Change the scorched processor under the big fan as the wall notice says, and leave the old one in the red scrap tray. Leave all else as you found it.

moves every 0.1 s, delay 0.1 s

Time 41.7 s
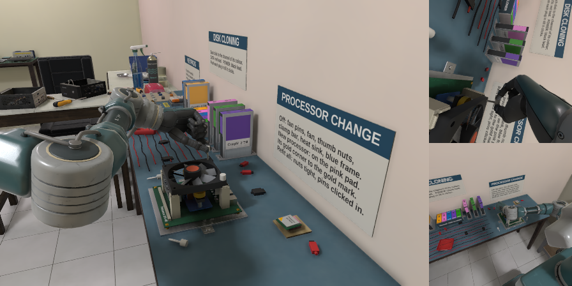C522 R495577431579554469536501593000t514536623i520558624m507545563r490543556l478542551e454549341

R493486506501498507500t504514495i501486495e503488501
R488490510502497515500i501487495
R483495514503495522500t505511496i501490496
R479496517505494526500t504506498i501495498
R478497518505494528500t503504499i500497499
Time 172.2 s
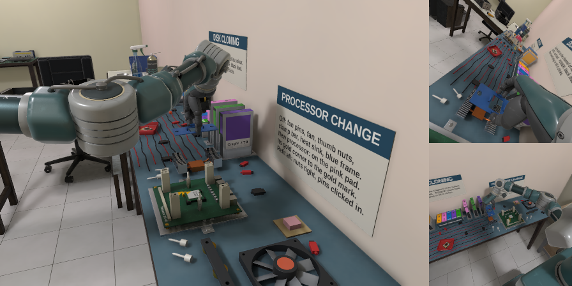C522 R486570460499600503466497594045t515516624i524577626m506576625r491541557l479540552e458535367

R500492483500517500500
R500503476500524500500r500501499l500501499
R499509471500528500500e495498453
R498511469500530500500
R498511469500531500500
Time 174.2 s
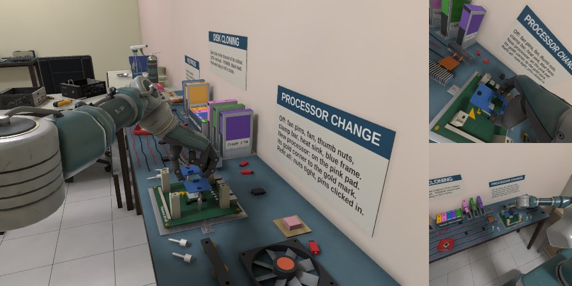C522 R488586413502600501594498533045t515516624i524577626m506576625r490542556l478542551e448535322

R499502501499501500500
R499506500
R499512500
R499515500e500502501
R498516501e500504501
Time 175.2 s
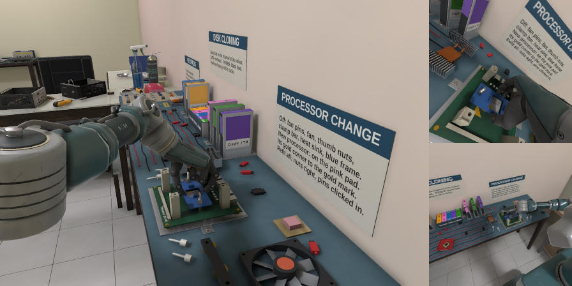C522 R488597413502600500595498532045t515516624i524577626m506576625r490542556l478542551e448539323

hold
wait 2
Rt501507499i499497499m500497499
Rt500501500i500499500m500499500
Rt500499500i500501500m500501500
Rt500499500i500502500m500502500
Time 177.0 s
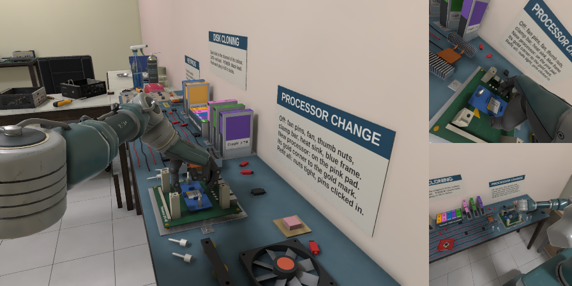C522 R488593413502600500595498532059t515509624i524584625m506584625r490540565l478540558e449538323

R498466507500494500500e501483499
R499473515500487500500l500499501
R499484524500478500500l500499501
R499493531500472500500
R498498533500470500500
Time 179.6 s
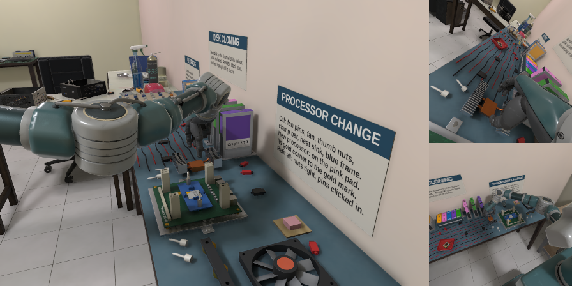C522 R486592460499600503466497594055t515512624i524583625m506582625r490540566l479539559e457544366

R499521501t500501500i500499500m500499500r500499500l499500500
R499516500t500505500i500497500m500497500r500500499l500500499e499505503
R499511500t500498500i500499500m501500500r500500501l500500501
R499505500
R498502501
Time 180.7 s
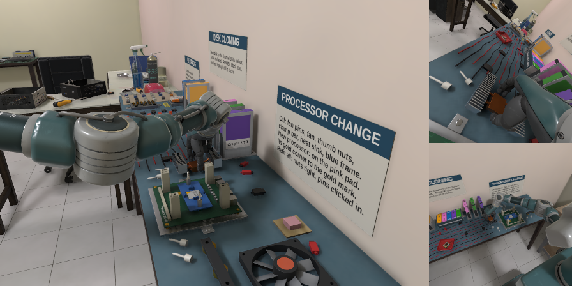C522 R487602460499600503466497594045t515517624i524577625m506576625r490540566l478539560e456549367

Rt500504500i500495500m500496500
Rt500503500i500499500m500498500
Rt500509498i500496499m500496498r500500498l501500498
Rt501516496i499494498m500493497r500500497
R499499500t501517496i499493498m500492497l501500497
R499494500t501517497i499491499m499491498r500500497
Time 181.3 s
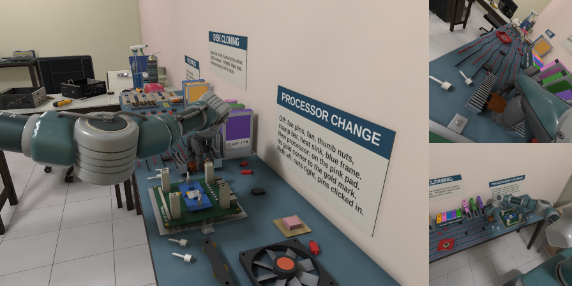C522 R487602460499600503466497594038t515520624i524573625m507572625r490540565l479539558e456549367

R499488500i499491499r500500497l501500497
R498478501r500500497
R498468501t501517496m500491497r500500497l500500498
R498458501r500500497l500500498
R499455500
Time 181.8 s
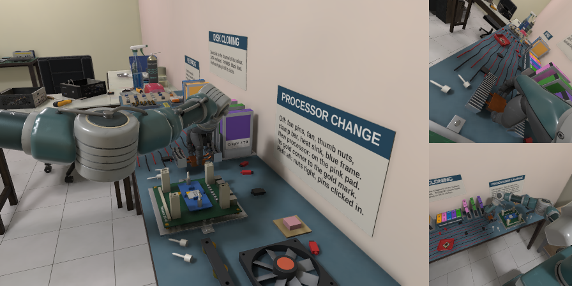C522 R487596460499600503466497594037t515520624i523572626m506572625r491540560l479539555e457546366

R499454500r499501498l500501498e503477501
R499456500e503477504
R498455501e502477505
R498457500r500501499l500501499e501479504
R498463495
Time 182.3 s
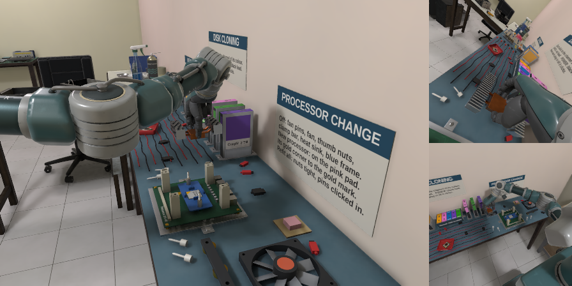C522 R487574459499600503466497594037t515520624i523572626m506572625r490540558l479540552e458535366

R499472487
R499486476r500501499l500501499
R499500466
R499511457
R499516452r500502499e494512457
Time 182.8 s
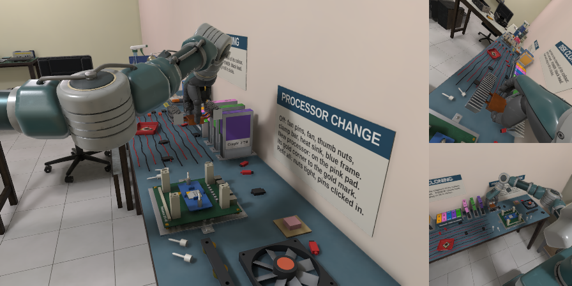C522 R487564451499600503466497594037t515520624i523572626m506572625r490542556l478542551e458531358

R498519450e491510455
R498520449500501500500e489510456
R499520450e487511459
R500519453e487510465
R499520464e488509473
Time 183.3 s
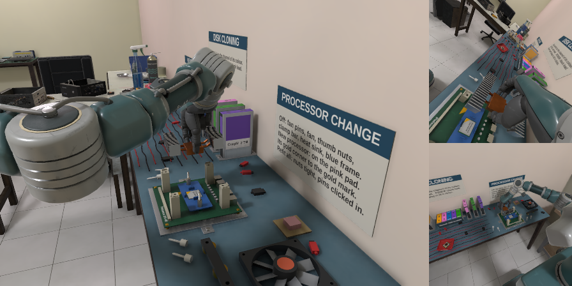C522 R487574425499600503467497594037t515520624i523572626m506572625r490543556l478542551e454537335

R498521476e491508482
R498518489
R499513497
hold
R499500501
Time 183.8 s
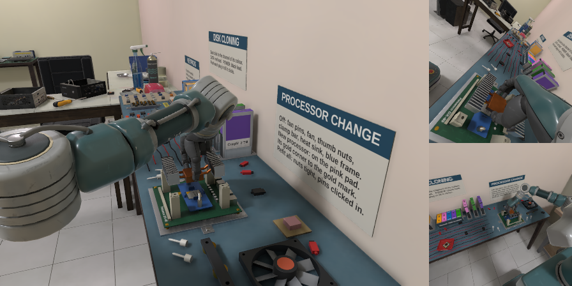C522 R488585413499600503467497594037t515520624i523572626m506572625r490543556l478542551e450541326

R498497500
hold
R498498500
R499500501499499501500
R499503501
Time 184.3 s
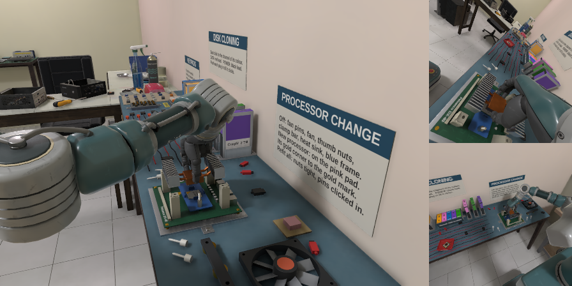C522 R488586413499600503467497594037t515520624i523572626m506572625r490543556l478542551e450541326

R499508501500499501500
R499512500
R498513500
R498511500
R498508501
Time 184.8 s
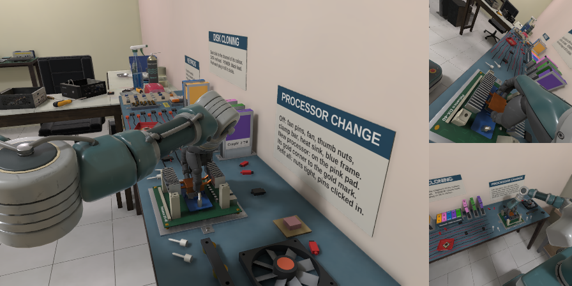C522 R487592413497600503466497594037t515520624i523572626m506572625r490543556l478542551e450544327

R499506501
R499504501
R499503500
hold
R499499500
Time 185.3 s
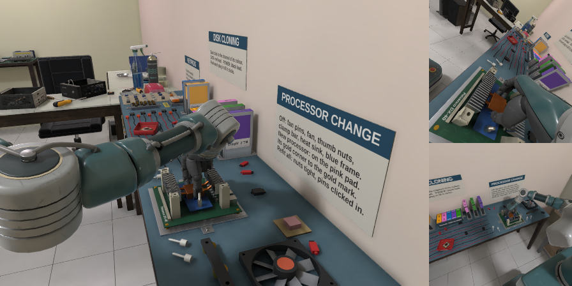C522 R488595413497600503466496594037t515520624i523572626m506572625r490543556l478542551e449546327

hold
hold
R499501500t500509499i500496499m500496499
Rt500499500i500499500m500499500
Ri500501500m500501500
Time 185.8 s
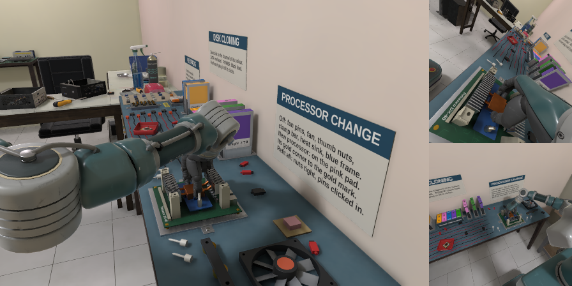C522 R488596413497600503466496594038t515519625i523572625m506572625r490543556l478542551e449546327

Rt500499500i500502500m500502500
Rt500499500i500503500m500503501
Rt500498500i500503500m500503500
Rt500495500i500505500m500505500r500498504l500499503
R498499501t500496500
Rt500498500m500503500r500498507l501498506
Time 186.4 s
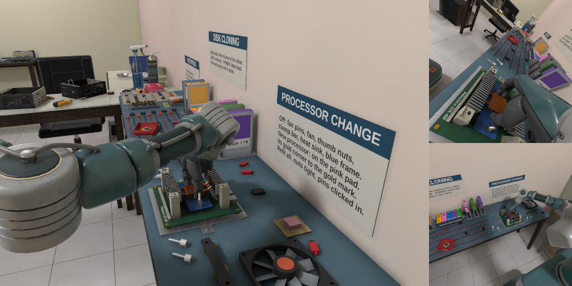C522 R488596413497600503466497594046t515516625i524577626m506576625r490543556l478541551e449546327

Rm500503500r500500504l500499503
R498496501r500500504
R498491501m500504501l500500502
R498482501r500500502
R498472500e502486499
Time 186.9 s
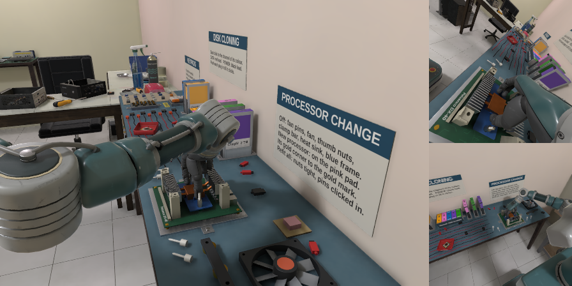C522 R488594413497600503466497594050t515514625i524579626m506579625r490541564l478540556e449545327

R500467496500503500500r500499501l501500502
R502469489500508500500m500499500
R504479478500515500500r500499501
R507489467500522499500
R509496459500527499500
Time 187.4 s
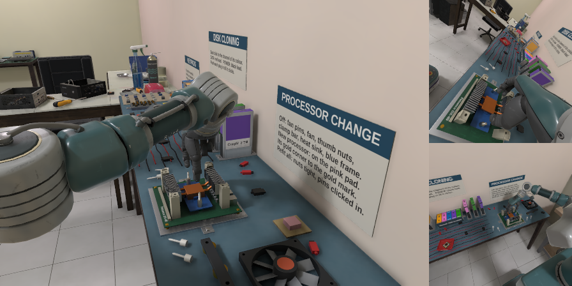C522 R489581409498600503477497597051t515514625i524579626m506581626r490540565l479540559e448539322

R509499456500530500500
R509500456500531500500
R510501456500531499500
R510504457500530499500
R509507457500530499500
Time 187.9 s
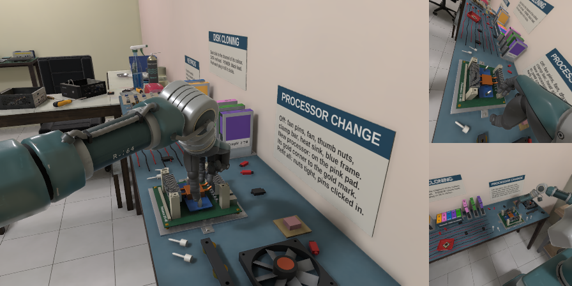C522 R494580387500600503528497596051t515514625i524579626m506580626r490540566l479540559e434536302

R509511458500530499500
R509513458500531499500
R509514459500531500500
R508515459500530500500
R508514463500527499500
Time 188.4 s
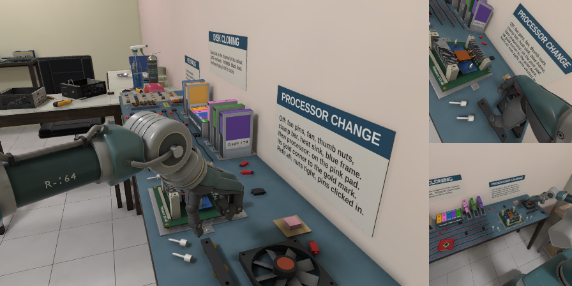C522 R500586365503600503574496567051t515514625i524579626m506580626r490540566l479540559e421534291

R507511468500524499500
R505508477500518499500
R502506485500512500500
R500503493500506500500
R500501497
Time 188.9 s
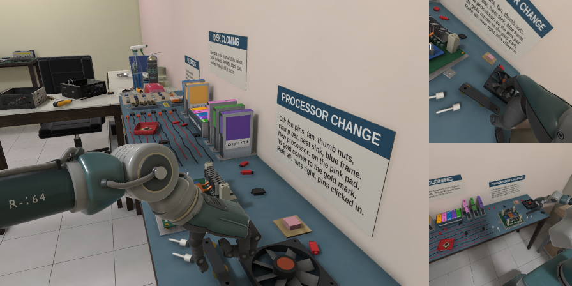C522 R504592350504600502593495536051t515514625i524579626m506580626r490540566l479540559e415533288

hold
hold
hold
R498501501t500506500i500494500m500493500
R499504502t500511500i500489500m500488500
R499506502t500512500i500488500m500487500
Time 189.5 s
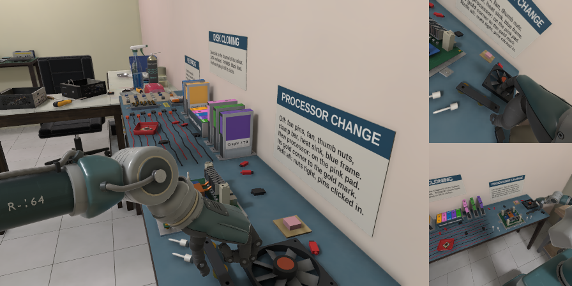C522 R504593349504600502594495534045t515516625i524576626m506576626r490540566l479540559e415533288

R499507501t500504500i500494500m500493499
R499507500t500504500i500497500m500497499
R499507501t500502499i500498499m500498499
R499507501500499500500t500508498i500495499m500496499r500500499l500500499
R499508501t500502500i500499500m500499500r499500500l500499500
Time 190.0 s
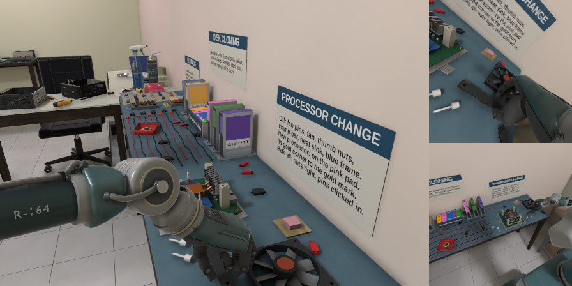C522 R504597349504600502594495534024t515526624i524566625m506566625r490540566l479540559e416534289

R499509501t500506499i500497499m500498499r500500499l500500499
R499508501t500498501i500502501m500502501r500500501l500500501
R499505501
hold
Ri500501500
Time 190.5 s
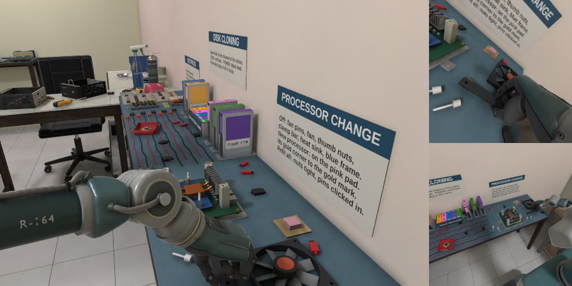C522 R504601349504600502594496535022t515528624i524566626m506566625r490540566l479539560e417534289

hold
Rt500503500i500495500m500497500
Rt500506500i500494500m500495500
Ri500494500m500494500
Rt500502499i500497499m500499499
Rt501509497i499495498m500497498r500500498l500500498
Rt501515495i499493497m500494497r500500497
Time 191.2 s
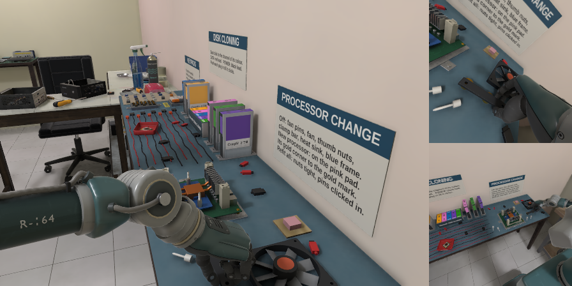C522 R504601349504600502594496535016t515530625i524561626m506562626r490540566l479539560e417534289

Rt502517494i499492497m500493497r500500497l501500497
R499495501i499491497m500492497r500500497
R498491501t502516495i498491497r500500497l501501497
R498484501r500500497
R498480504r500500497l500500498
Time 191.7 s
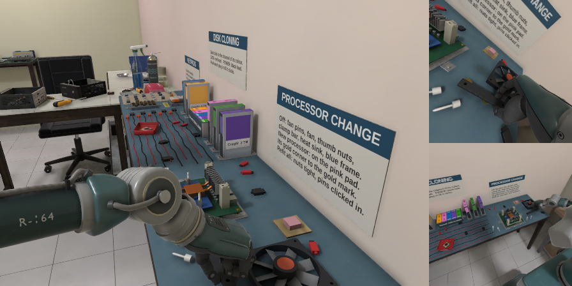C522 R504599349504600502594496535014t515532624i524561625m507562625r490540562l479540556e416534289

R496476516m499493497r500500497l500500498
R492474530
R489473542r500501498l500501498e515499508
R488475547501501500500e519499512
R487479551e523500515
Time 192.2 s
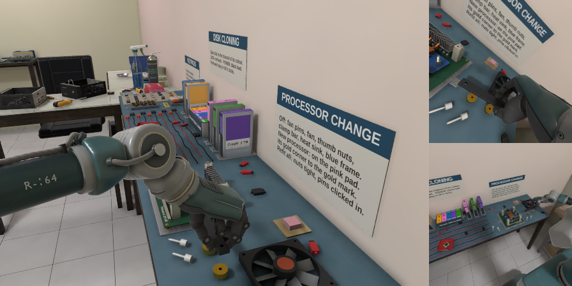C522 R502588360504600502594495535014t515532624i523561625m506561625r491540558l479540553e419534291

R486486553501501501500r499501499l500501499
R486492554
R486497555501501501500
R486499553r500502499
R486501550501500500500
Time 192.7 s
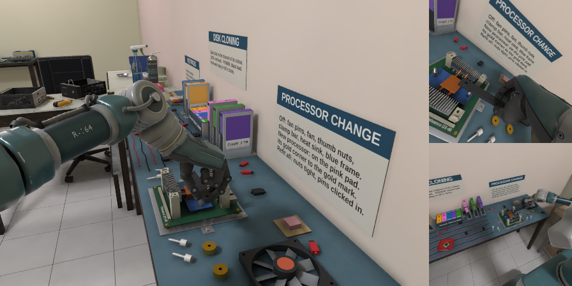C522 R495581386503600503594496533014t515532624i523561625m506561625r490541557l478542551e433535302

R489505539501500500500
R492510527
R496512513
R498512505
R499508500
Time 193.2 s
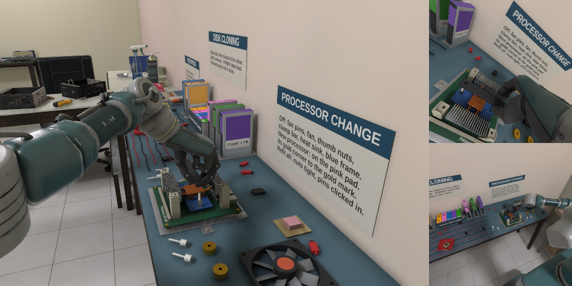C522 R491585404503600504594496533014t515532624i523561625m506561625r490543556l478542551e442539313

hold
hold
hold
R499501501501501502500
R500503501501502503500
R500505501
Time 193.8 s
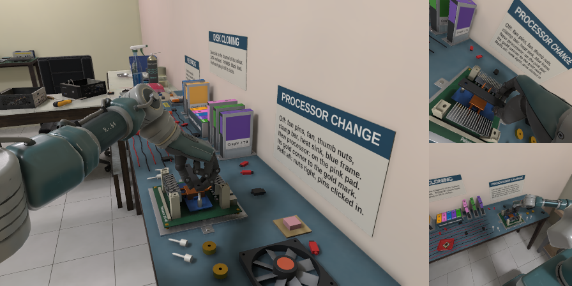C522 R491587404502600504595497532014t515532624i523561625m506561625r490543556l478542551e442540313

R499507501500500501500
R499508501
R499508500
R499507500e499498498
R498506501e500498500
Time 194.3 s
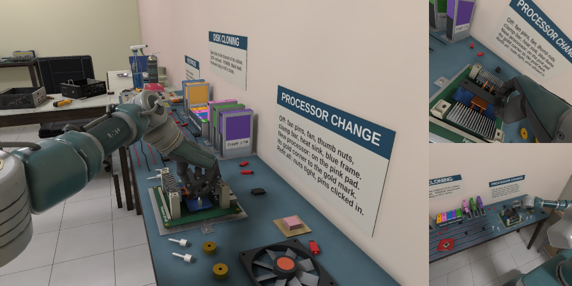C522 R491591404500600505595499531014t515532624i523561625m506561625r490543556l478542551e442542314

R499505501
R498505501
R499503500
hold
hold
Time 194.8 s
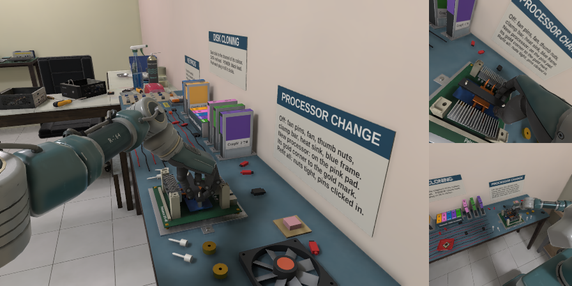C522 R491594404500600505595499531014t515532624i523561625m506561625r490543556l478542551e442542314

hold
Rt501508498i500495499m500497499
Rt500501500i500499500m500499500
Rt500499500i500501500m500501500
Rt500499500i499502500m500502500
Rt500499500i500502500m500502500
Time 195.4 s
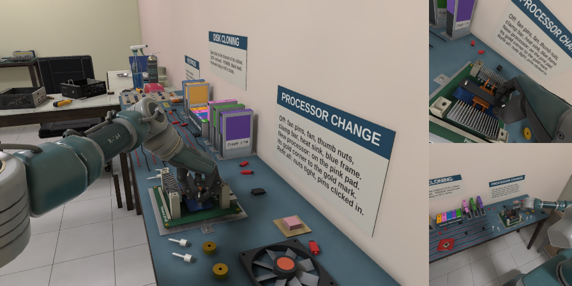C522 R491594404500600505595499531017t515530624i524562626m506562625r490543556l478542551e442542314

Rm500502500
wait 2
R499496501m500501500
R499492501
R499483501m500501500
R499473500i500501500
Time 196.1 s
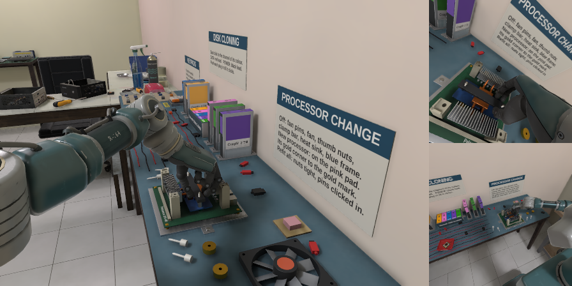C522 R491592404500600505595499531020t515529624i524563626m506564625r490543556l478542551e443541314

R499470494500496500500r500499502l500500503
R501474485499490500500i500501500r500498506l500498505
R504484474499483500500t500499500r500499504l500499503
R506492464499477499500i500501500r500497504l501498504
R507499458498473499500r500498504
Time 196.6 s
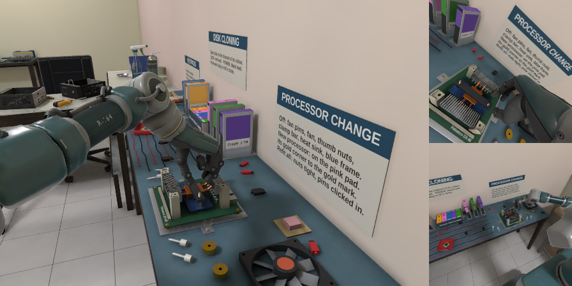C522 R492581397499600504588499547021t515529624i524565626m506565625r490541561l478540555e439536308

R506503457498471499500l501499503
R506510461498470499500
R506519465498470499500r500501502l500500502
R505524471499473499500l500500501
R503524477499477499500
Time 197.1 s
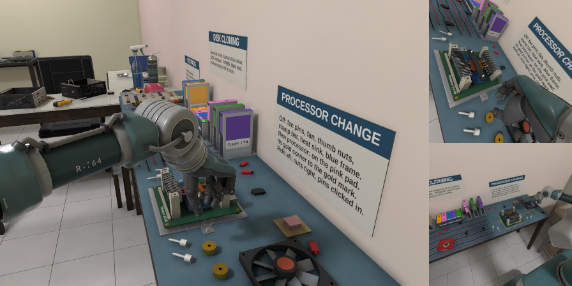C522 R496586376499600501554500584022t515528624i524565626m506565625r490540565l479539559e428535297

R501520485499483499500
R500516493499490499500
R499510498
hold
hold
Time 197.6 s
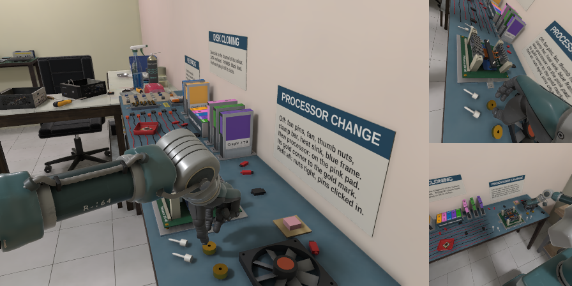C522 R498594370500600500536500593022t515528624i524565626m506565625r490540566l479539560e427538297

hold
R499503501t500494500i500505500m500506501
R499507501i500506500m500507501
R498510501t500495500
R499510500m500502500
R499511500
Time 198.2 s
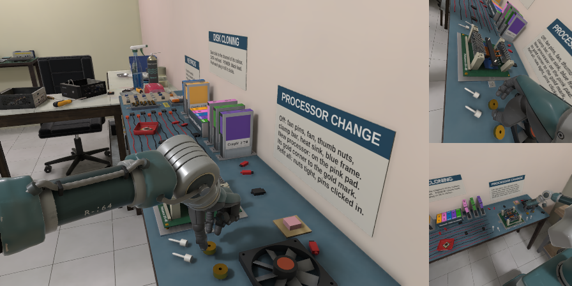C522 R497597370500600500536500593033t515523624i524571626m506571626r490540566l479539560e427538297

R499512501
R498510501e503499502
R499508501e501500501
R499504500500500500500e501501501
hold
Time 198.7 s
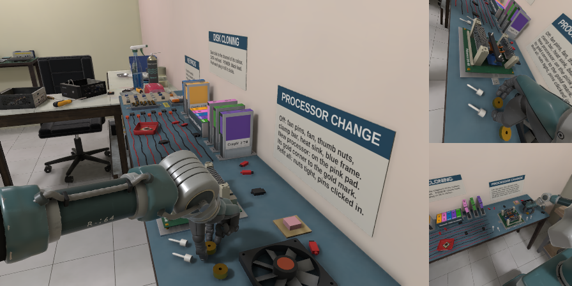C522 R498603370500600500536500593034t515522624i524571626m506571626r490540566l479539560e428539297

hold
hold
Rt500505500i500494500m500494500
hold
Rt500505500i500493500m500494500
Rt500504500i500495500m500495500
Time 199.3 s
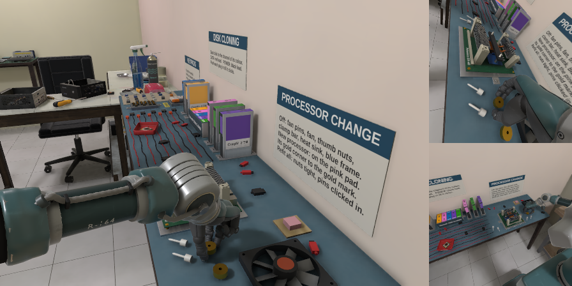C522 R497603370500600500536500593026t515526624i524567626m506567626r490540566l479539560e428539298

Rt500504500
Rt500503499i499497499m500498499
Rt501510497i499495498m500496497r500500498l500500498
Rt501516495i499492497m500493496r500500497l501500497
R499497501t502517495i499492497m500493497r500500497
R499494501i499491497m500492497r500500497l501501497
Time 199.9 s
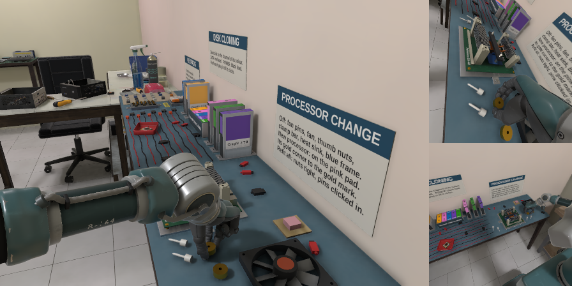C522 R497603370500600500536500593020t515529624i524563625m506563625r490540564l479539558e428539298

R499488501r500500497
R499482501r500500497l500500498
R497476506500495500500r500500497l500500498
R495471515500488500500
R493469526500481500500r500501498l500501498
